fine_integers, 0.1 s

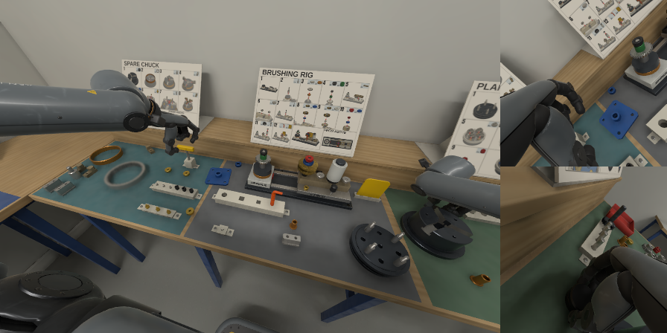R 638 -544 876, 0 0 -100, 8 -100 0, 35, tips 16 21 123, 26 73 124, 6 72 124, -13 40 64. L 499 340 1088, 0 1 -100, -98 18 0, 29, tips 17 -15 108, 27 -77 109, 6 -44 75, -13 -40 67. Base. Head 15 42. Camera 130 22 1399, 72 19 -67, 26 -97 0
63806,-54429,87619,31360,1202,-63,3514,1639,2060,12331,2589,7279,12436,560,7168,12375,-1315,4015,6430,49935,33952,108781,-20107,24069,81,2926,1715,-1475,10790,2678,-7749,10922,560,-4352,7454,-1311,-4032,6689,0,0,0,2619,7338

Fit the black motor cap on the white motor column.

63747,-54526,87437,31328,1186,-108,1943,1828,3873,11876,2489,6179,12236,560,6268,12175,-1315,4015,6130,49978,33932,108778,-20106,24068,91,2979,1722,-1469,10789,2627,-7818,10920,560,-4370,7423,-1313,-4031,6699,1,5,0,2621,7339
